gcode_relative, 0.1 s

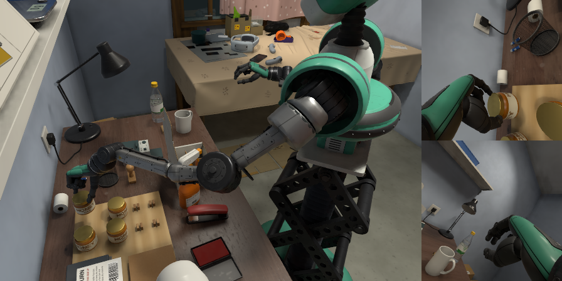R 467 -285 265, 75 34 -57, 51 24 82, 13, tips 15 33 124, 24 61 125, 7 61 125, -10 40 66, -22 39 59. L 635 505 129, 6 40 -91, -100 5 -5, 30, tips 15 -17 124, 15 -80 125, 6 -43 66, -10 -40 59, -21 -40 54. Base. Camera -51 871 821, 40 -70 -58, -87 -50 0

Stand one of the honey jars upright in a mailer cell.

T1 G91 G1 X0.0 Y0.0 Z0.0 A0.0 B0.0 C0.0 S13.4
T2 G91 G1 X-0.3 Y0.2 Z0.7 A0.0 B0.0 C0.0 S15.2
